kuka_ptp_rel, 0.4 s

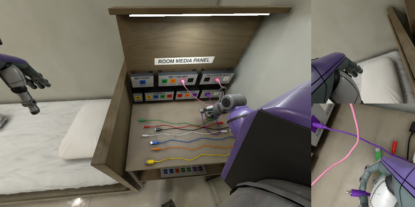R joints 3 33 33 106 41 -85 110, 372 -472 868, 63 44 -64, -24 -67 -70, 0, tips 16 35 106, 24 54 108, 6 45 63, -11 44 56. L joints 98 45 -50 122 63 -107 61, 468 152 1188, 0 0 -100, -100 0 0, 96, tips 15 12 123, 21 -106 124, 4 -106 125, -13 -107 122. Torso joints 484. Base. Head -27 46. Camera 130 -36 1377, 62 -31 -72, -45 -89 0

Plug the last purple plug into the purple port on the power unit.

R: PTP_REL {A1 10.40, A2 4.22, A3 -5.33, A4 -12.46, A5 -0.21, A6 1.47, A7 -1.35}
R: SET_thumb({thumb_x 1.5, thumb_y 1.9, thumb_z -0.7})
R: SET_index({index_x 0.4, index_y -2.1, index_z -0.7})
L: PTP_REL {A1 0.24, A2 -0.04, A3 0.13, A4 0.09, A5 0.14, A6 -0.20, A7 0.07}
SET_torso({t1 -0.8})
